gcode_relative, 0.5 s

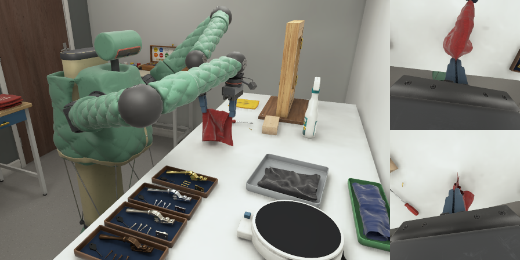R 637 29 154, 1 0 -100, -1 -100 0, 2. L 509 31 153, 21 0 -98, -1 -100 0, 2. Base. Camera 1003 -1059 558, -41 83 -39, 90 45 0

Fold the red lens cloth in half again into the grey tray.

T1 G91 G1 X0.4 Y-0.4 Z25.1 A0.0 B0.0 C0.0 S2.6
T2 G91 G1 X0.3 Y0.1 Z24.4 A0.0 B0.0 C0.0 S2.3
